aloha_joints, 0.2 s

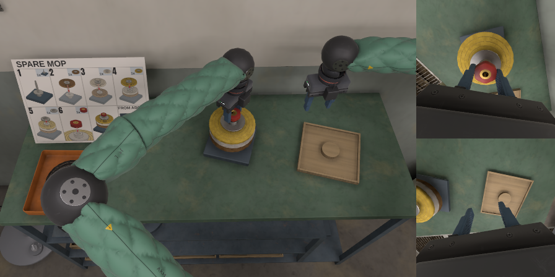R joints 130 46 -114 114 -64 85 -107, 669 -192 206, 0 0 -100, -20 -98 0, 56. L joints 119 31 -108 101 114 -83 94, 752 50 173, 0 0 -100, 49 -87 0, 45. Torso joints 453. Camera 196 329 1007, 50 -18 -85, -35 -94 -1
[2.079, 0.534, -1.882, 1.756, 1.982, -1.456, 1.641, 0.40, 2.268, 0.805, -1.997, 1.992, -1.113, 1.484, -1.876, 0.51, 0.453]

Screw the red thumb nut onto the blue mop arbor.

[2.029, 0.547, -1.821, 1.760, 1.942, -1.496, 1.157, 0.31, 2.268, 0.805, -1.997, 1.992, -1.114, 1.484, -1.875, 0.51, 0.454]
